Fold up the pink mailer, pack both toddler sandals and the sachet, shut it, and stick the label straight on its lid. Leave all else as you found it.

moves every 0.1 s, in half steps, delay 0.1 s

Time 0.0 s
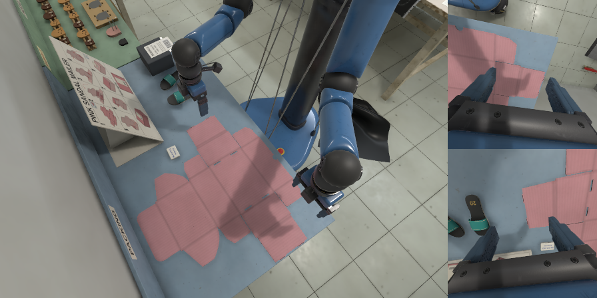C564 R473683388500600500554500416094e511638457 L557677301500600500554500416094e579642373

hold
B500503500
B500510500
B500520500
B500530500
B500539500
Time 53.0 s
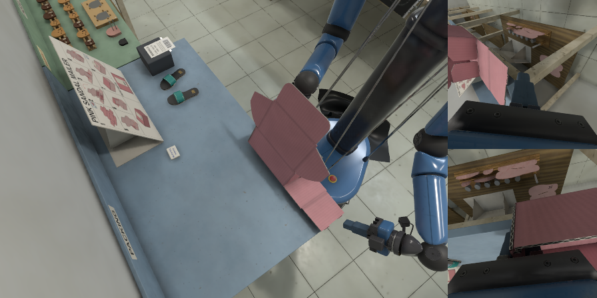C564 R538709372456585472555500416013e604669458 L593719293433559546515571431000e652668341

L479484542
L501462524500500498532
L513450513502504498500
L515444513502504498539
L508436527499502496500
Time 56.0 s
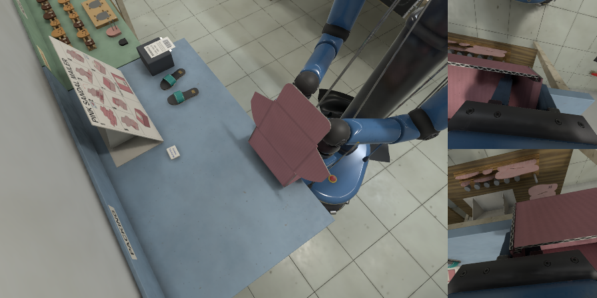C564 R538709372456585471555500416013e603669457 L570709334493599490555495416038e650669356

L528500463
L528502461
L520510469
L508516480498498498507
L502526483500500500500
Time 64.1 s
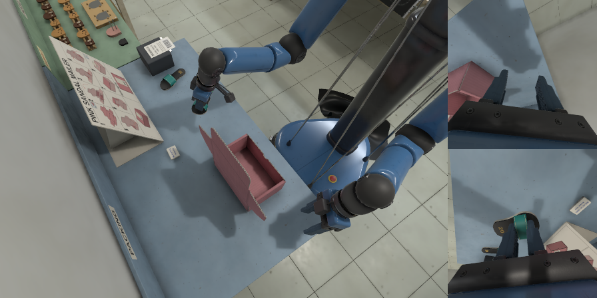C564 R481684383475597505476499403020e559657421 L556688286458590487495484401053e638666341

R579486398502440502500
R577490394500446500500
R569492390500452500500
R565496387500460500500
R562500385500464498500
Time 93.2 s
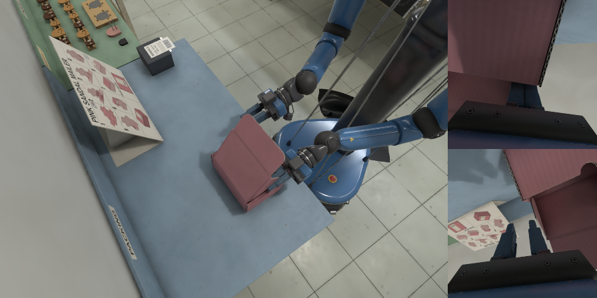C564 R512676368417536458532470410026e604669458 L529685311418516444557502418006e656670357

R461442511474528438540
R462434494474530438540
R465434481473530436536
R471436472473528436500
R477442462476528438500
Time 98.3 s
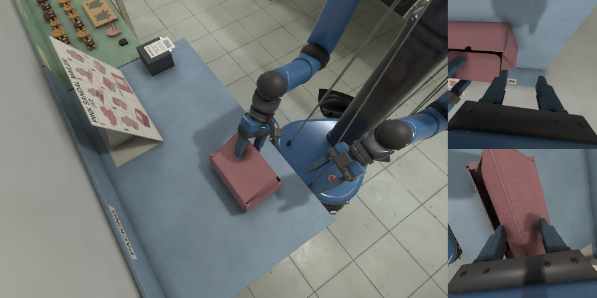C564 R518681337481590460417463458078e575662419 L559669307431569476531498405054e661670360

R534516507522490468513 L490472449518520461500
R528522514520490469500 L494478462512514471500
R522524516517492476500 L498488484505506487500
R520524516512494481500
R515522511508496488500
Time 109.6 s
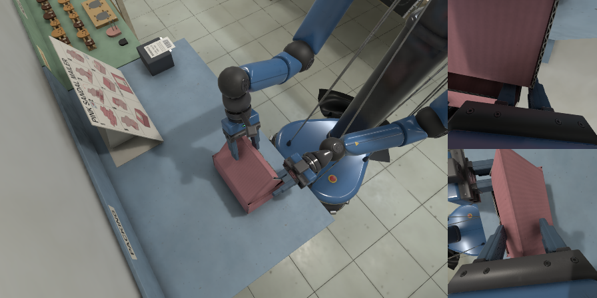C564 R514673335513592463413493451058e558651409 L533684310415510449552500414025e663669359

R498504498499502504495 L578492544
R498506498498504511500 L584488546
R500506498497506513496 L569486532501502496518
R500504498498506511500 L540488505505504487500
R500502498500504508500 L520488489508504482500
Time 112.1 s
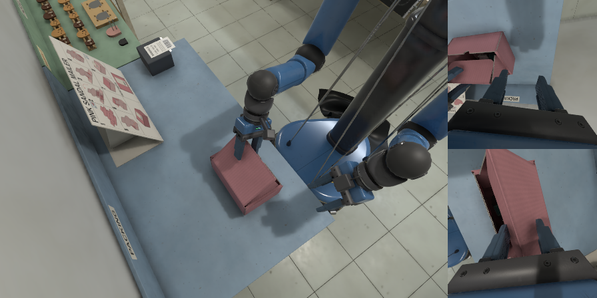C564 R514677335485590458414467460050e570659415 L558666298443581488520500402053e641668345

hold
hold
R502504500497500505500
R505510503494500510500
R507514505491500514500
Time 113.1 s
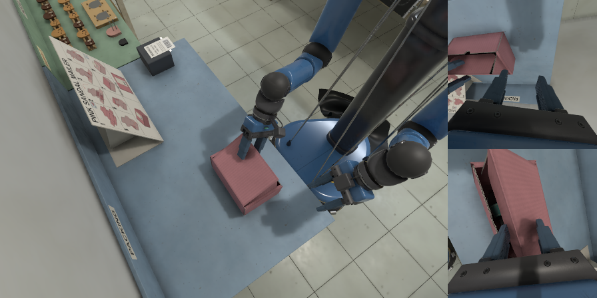C564 R518682336476586455418457461050e578664422 L558666299443581488520500402053e641668345

R527508494529494465500 L500500498
R527514508525492464539
R522516516520492471500
R520518516514492478514
R513520511509494486500
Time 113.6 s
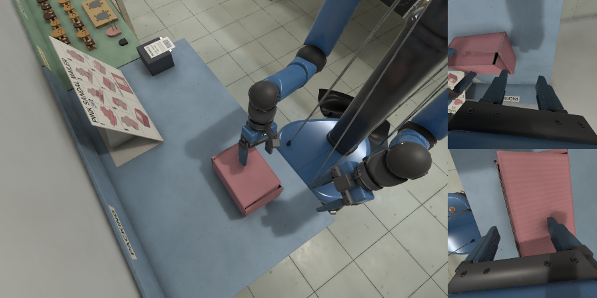C564 R524686337501596471414486451091e570658413 L558666298443581488520500402053e641668345

R508522508506498490500
R505522503
R502522502502500498500
R502516500
R500510500
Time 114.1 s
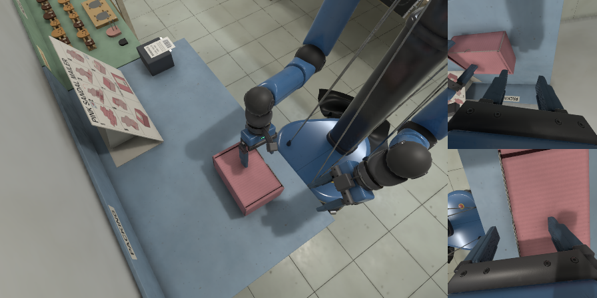C564 R525690338505596473414490450091e570658413 L558666298442581488520500402053e641667345

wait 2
R502510500
hold
R500504502
R498478511
R493450524501498496460
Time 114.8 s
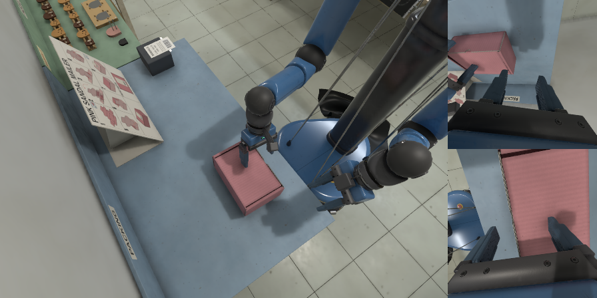C564 R524689339505596473414491449091e569658413 L558666298443581488520500402053e641668345

R471454562489494496460
R450476604478490495460
R440492626472488496500
R437494627469488501500
R435494621469490507460
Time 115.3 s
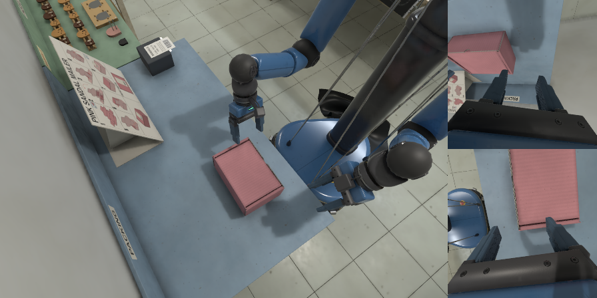C564 R514682362511590458418484445070e568663430 L558666298442581488520500402053e641668345

R435492619468492513467
R435492619468496522500
R433494622469500527500
R432496624472504531500
R429498623473506535500
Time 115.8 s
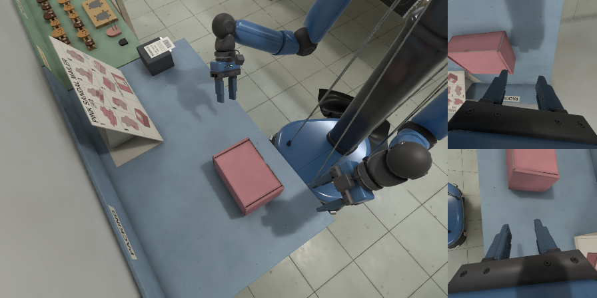C564 R496680396498574433427453451031e572666446 L558666298442581488520500402053e641668345

R429502623475508536500
R429504623476510538500
R427506623476514540500
R426508625479516542500
R426510627483520541500
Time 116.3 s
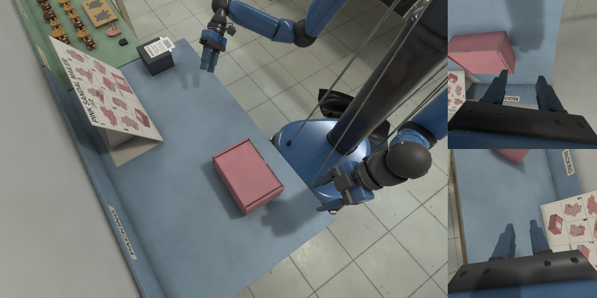C564 R478681430468550420447420472030e572665457 L558666298442581488520500402053e641668345

R427512629485524542500
R427516629491532541500
R425518632496540538500
R425518632504546534500
R430518625509548529500
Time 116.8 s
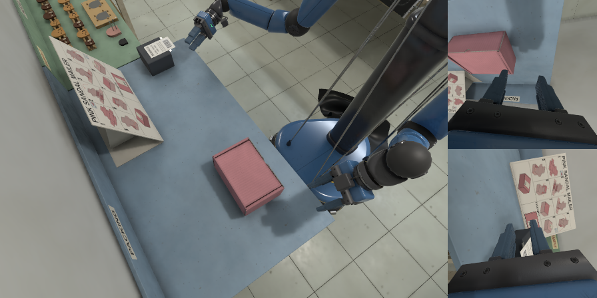C564 R456685471428522434479403491030e566662467 L558666298443581488520500402053e641668345

R457512580506532517500
hold
hold
R499500496
R497502497500500502500
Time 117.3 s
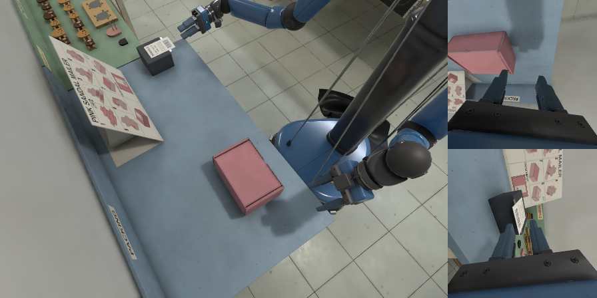C564 R451686481418517446485402491030e565661470 L558666298443581488520500402053e641668345

R485516495494500510500
R473530492489500517497
R463528484487502517500
R458518477489502515500
R461508474496500509491
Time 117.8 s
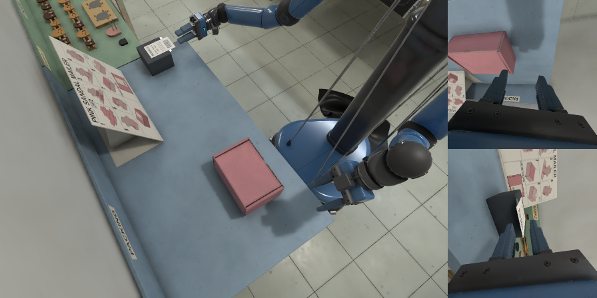C564 R445692478416503445497400499027e554654474 L558666298443581488520500402053e641668345

R468502476500500502473
R482500486
hold
hold
hold
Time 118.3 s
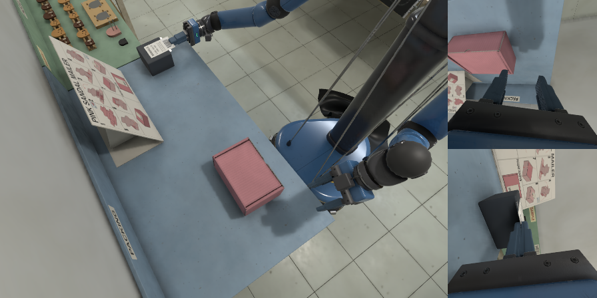C564 R439692475416501446500400500000e549651474 L558666298442581488520500402053e641668345

R504496501
R512490508
R526484517502498498500
R536474525505500493500
R544464529508500490500
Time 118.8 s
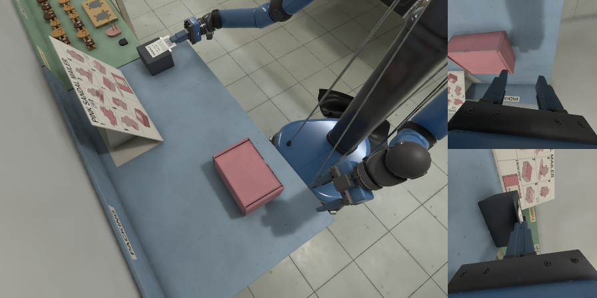C564 R443690477416503445498400498000e557656472 L558666298443581488520500402053e641668345

R546460520509500488500
R544462478509502486500
R544464431509502486500
R548462405509502486500
R550458396509504486500
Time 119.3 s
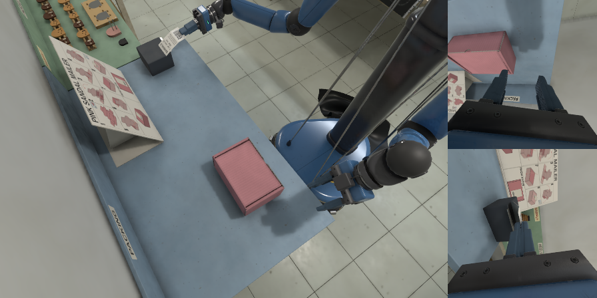C564 R456679468417521448482402489000e575666460 L558666298443581488520500402053e641668345

R552460394509504486500
R554464393509502486500
R554468393509502486500
R553472392508502488500
R553476390508500488500
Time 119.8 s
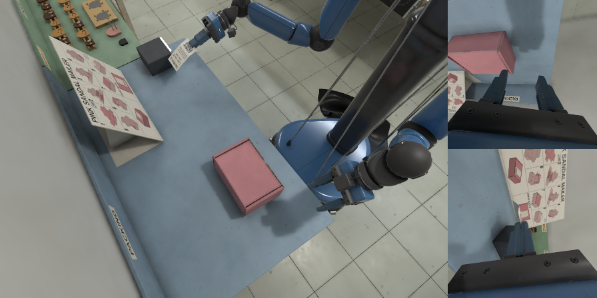C564 R469670441419536453469407482000e593670449 L558666298443581488520500402053e641668345

R553480390506498488500
R552484388506500488500
R554488387506500490500
R554488387504498491500
R552490388503498493500
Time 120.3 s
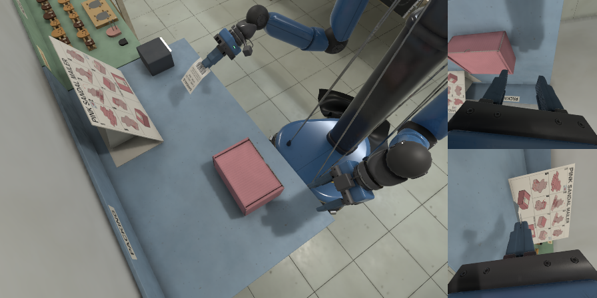C564 R483666410423546456460411476000e601670449 L558666298443581488520500402053e641668345

R552492388503500495500
R552496388
R552496386500498498500
R552500384498498500500
R552502386497498503500
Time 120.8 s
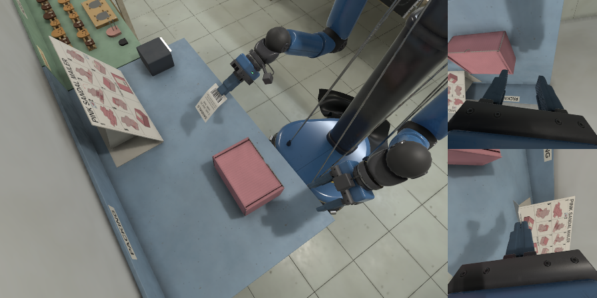C564 R497664379425550457457413475000e598670448 L558666298443581488520500402053e641668345

R552504386497498505500
R552506386497500505500
R552506386495500505500
R554506385495498507500
R552506388495498507500
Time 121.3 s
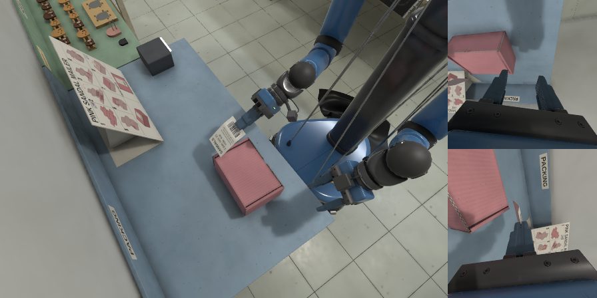C564 R511666347422544455462410478000e592669437 L558666298443581488520500402053e641668345

R537504420
R515500468
R502500498
hold
hold
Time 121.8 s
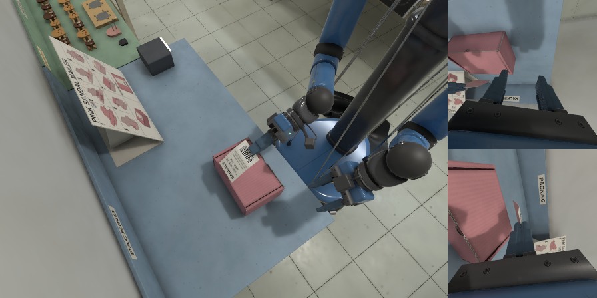C564 R517666333421542454464409479000e591668430 L558666298443581488520500402053e641668345

hold
R513524505494500510500 L459506519500524500473
R523546511487500517500 L417510539498550498500
R519550510489500517500 L400510547495558497500
R510538506491500514500 L400510547497558497500
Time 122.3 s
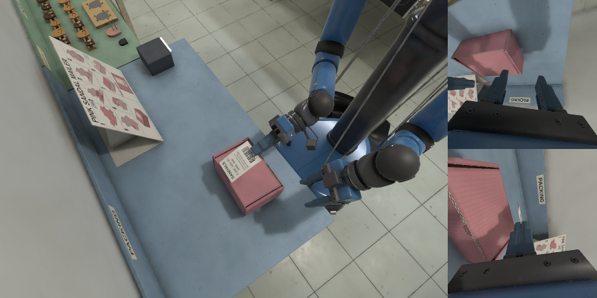C564 R520673334418533452472405484000e594669437 L547667304442581501496499400038e632665340

R505528503 L402512547497558497500
R504520501 L406512546498560498500
R507518503503500495500 L408510546498560498500
R510522506508498490500 L408510546498558498500
R508526506509498486500 L412518547498552498500
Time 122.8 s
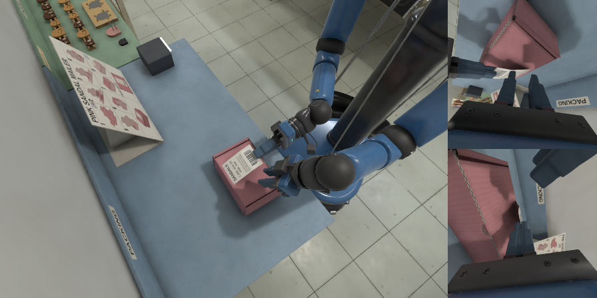C564 R522680335418530452474405485000e595669439 L521671317453583529444497417026e610654333

R505528505511500483500 L423532548498544498500
R505526503 L441554548498526498500
R502522502501500496500 L461570544498510500500
R502514502 L481562527
L496544511
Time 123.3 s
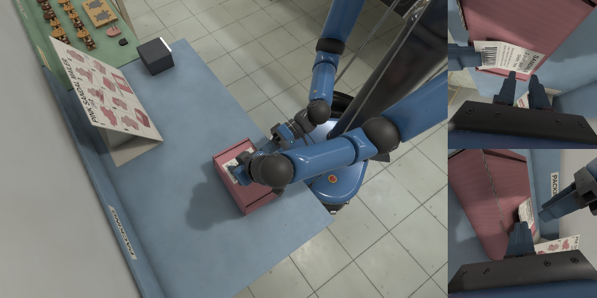C564 R523687336421540453465408480000e595669439 L505684329464584539424497435026e600647335

L500526502
R500500500500500500512 L500516500
hold
L500512500
hold
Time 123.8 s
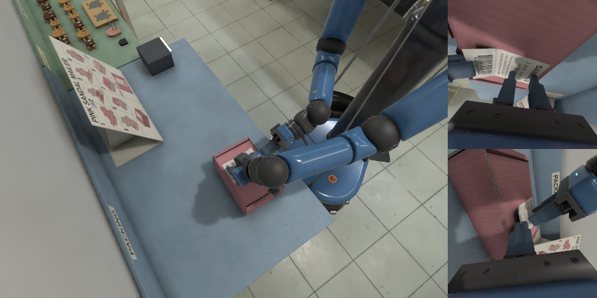C564 R523687336421540453466408480000e595669439 L505688330463584539424496435026e600647335

hold
hold
R502500502
R507496505
R512490509
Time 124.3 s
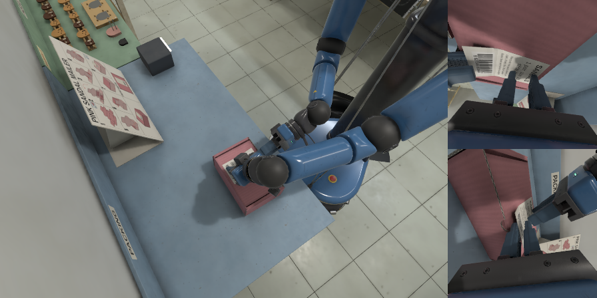C564 R524686337421540453466408480012e595669440 L505688330463584539424496435026e600647335

R522482524
R528476541 L500510500
R516474554 L502496502
R501474559 L509482504
R491472561 L524468515
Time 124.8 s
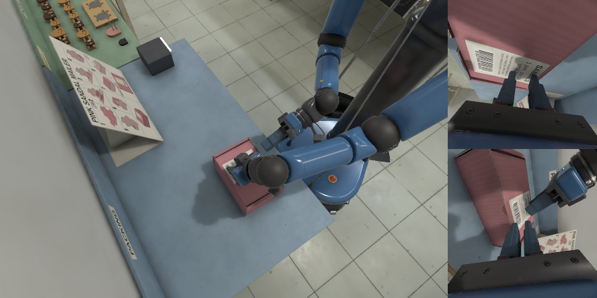C564 R529681347421540453465408480012e599670451 L505687330463584539424497435026e601648336

R490472564 L543472527
R490472564 L550494530500502500500
R489472562 L543518525
R487472560 L524530515
R485474561 L507532505
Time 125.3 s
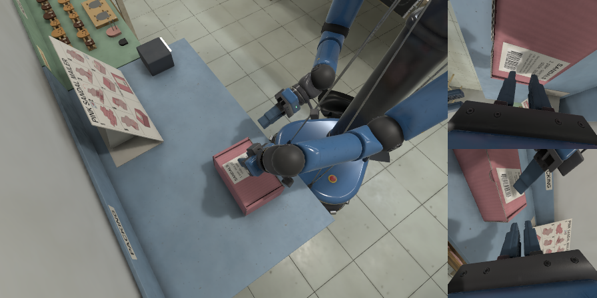C564 R526673364421540453465408480012e605668463 L515685336463584539424496436026e610655340

R483474561 L498526500
R486476556 L498514498
R491484535 L500516500
R494496512 L500512500
L500492500
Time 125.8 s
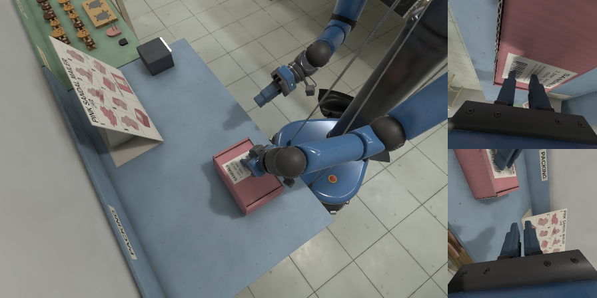C564 R524667377421540453466408480012e612666469 L516688336463584539424496436026e610655340

L501464496500498498527
L512428481500496500500
L530414462500488502500
L555436444500470502500
L572464430502450502500
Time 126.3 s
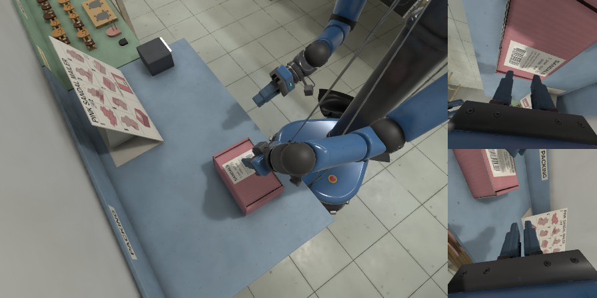C564 R523667377421540453465408480012e611666469 L522673328458584535432496427053e613656338

L583478422505438503500
L587484421505432503500
L589486420505432503500
L589486420503432503500
L590486418503430503500
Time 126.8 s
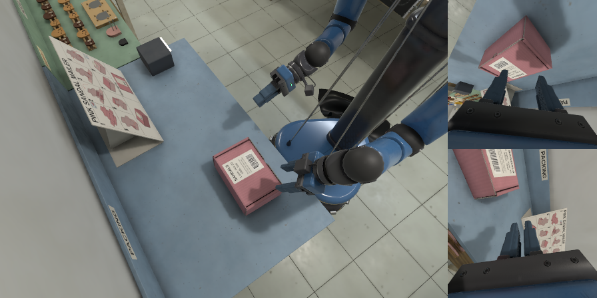C564 R524668377421540453466408480012e611666469 L543668309443582510480498402053e633665341

L585488423505436503500
L553494453502460502500
L519498483
hold
hold
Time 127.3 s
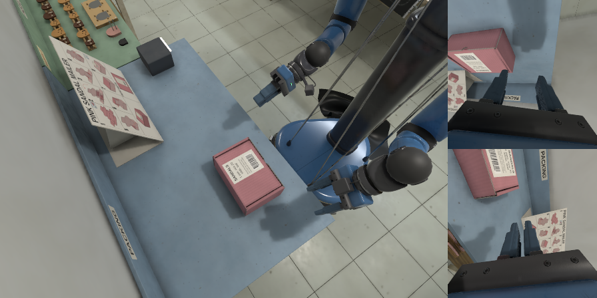C564 R524667377421540453466408480012e611666469 L557666296442581490517500402053e639667343

hold
hold
L502500500
L504500501
hold
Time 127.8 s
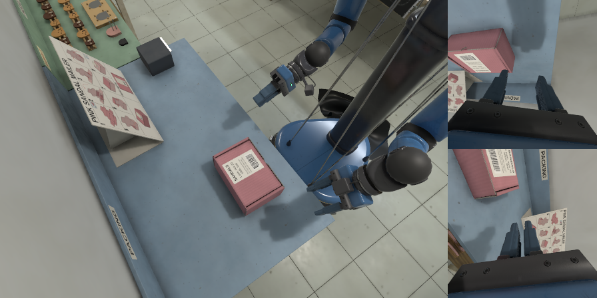C564 R524668377421540453466408480012e611666469 L557666296442581490517500402053e639667343

L500498502
hold
hold
hold
hold
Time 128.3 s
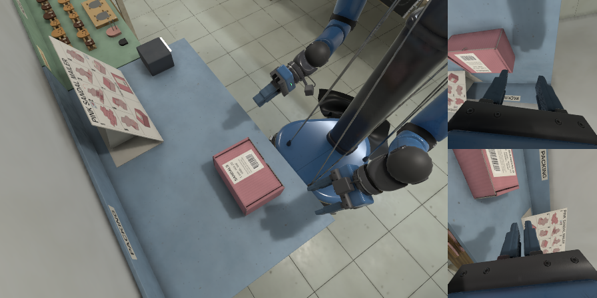C564 R523668377421540453466408480012e611666469 L557665296442581490517500402053e639667343

hold
hold
hold
hold
hold
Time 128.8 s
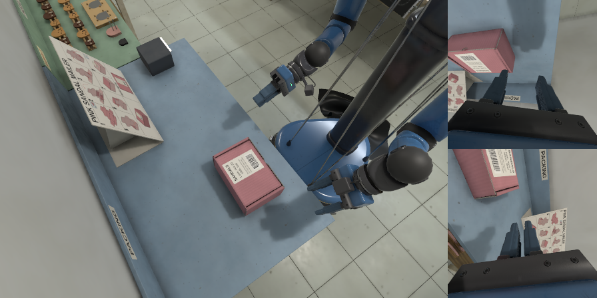C564 R523668377421540453465408480012e611666469 L557665296442581490517500402053e639667343

done
